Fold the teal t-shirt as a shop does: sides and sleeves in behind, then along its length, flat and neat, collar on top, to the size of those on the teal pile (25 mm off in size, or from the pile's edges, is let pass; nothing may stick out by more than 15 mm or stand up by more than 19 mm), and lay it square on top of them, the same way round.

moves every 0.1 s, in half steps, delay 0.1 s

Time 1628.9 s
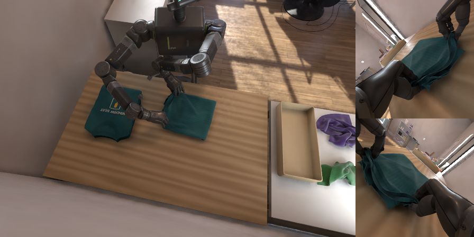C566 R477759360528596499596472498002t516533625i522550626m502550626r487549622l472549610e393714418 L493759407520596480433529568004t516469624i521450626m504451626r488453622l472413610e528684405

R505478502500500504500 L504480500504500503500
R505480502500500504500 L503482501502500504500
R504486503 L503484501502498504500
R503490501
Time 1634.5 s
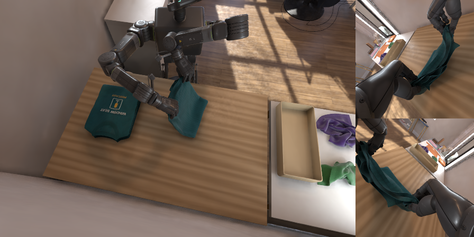C566 R490712354501600500600499495002t516533625i522550625m502550626r487548622l472549610e413683406 L506712402501600499432502573003t516469624i521450626m504451626r488453622l472413610e562642421

R504486500499502503500m503488493 L504488500
hold
R501498502
hold
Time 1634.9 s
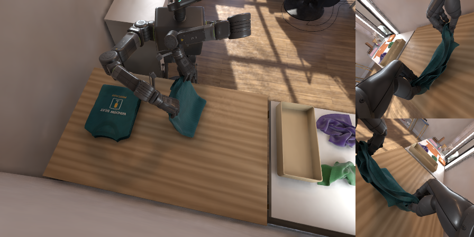C566 R490710353500600500600500494002t516533625i522550625m504550626r487548622l472549610e415681405 L506710401500600500432500573003t516469624i521450625m504451626r488453622l472413610e564641422

hold
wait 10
R502494504 L502494504
R502480504e507514496 L502482504e505500493
R500464504497500499500e518520495 L500464504498500501500e505494488
